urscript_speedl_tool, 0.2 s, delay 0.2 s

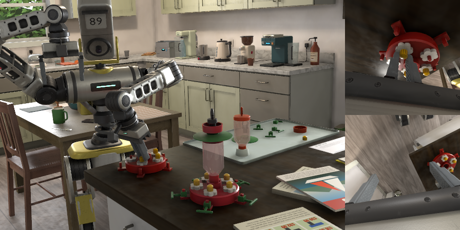R -371 181 1414, 0 100 0, 93 0 36, 110. L -114 425 1309, 28 92 27, -70 1 71, 15. Base. Camera 486, -1 22 98, 100 5 0

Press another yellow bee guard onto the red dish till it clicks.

speedl(in_tool([0.000, 0.000, 0.000, 0.00, 0.00, 0.00]), a=5) # right
rq_move(0) # right
speedl(in_tool([0.001, -0.001, 0.003, 0.00, 0.00, 0.00]), a=5) # left
rq_move(240) # left
set_base([0.000, 0.000, 0.00])
